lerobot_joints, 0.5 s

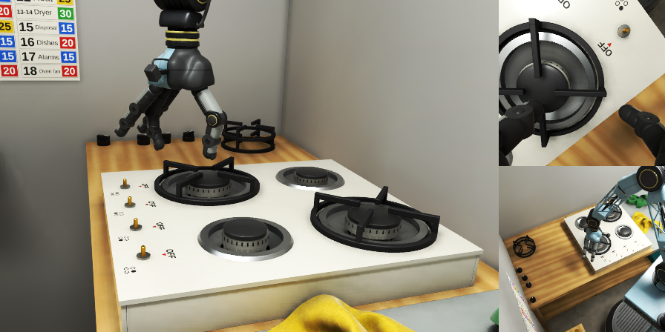R joints 13 28 20 127 -22 28 -90, 566 27 131, 0 -2 -100, -40 92 -1, 93, tips 0 -59 176, 30 125 157, 0 57 178, -30 121 160. Torso joints 588. Camera 110 -737 365, 60 74 -30, 78 -62 4
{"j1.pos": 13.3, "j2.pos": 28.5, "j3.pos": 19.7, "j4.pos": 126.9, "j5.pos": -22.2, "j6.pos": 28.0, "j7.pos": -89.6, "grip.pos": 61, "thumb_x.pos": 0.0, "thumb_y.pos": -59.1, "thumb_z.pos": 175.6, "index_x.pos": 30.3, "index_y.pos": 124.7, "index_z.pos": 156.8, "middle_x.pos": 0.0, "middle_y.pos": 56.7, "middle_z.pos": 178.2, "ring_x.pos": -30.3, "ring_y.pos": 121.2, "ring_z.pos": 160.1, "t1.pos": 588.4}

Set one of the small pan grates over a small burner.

{"j1.pos": 2.6, "j2.pos": 33.8, "j3.pos": 15.3, "j4.pos": 113.0, "j5.pos": -16.3, "j6.pos": 34.8, "j7.pos": -69.3, "grip.pos": 44, "thumb_x.pos": 0.0, "thumb_y.pos": -46.9, "thumb_z.pos": 175.7, "index_x.pos": 30.3, "index_y.pos": 124.8, "index_z.pos": 156.7, "middle_x.pos": 0.0, "middle_y.pos": 42.9, "middle_z.pos": 178.2, "ring_x.pos": -30.3, "ring_y.pos": 124.8, "ring_z.pos": 156.6, "t1.pos": 588.4}
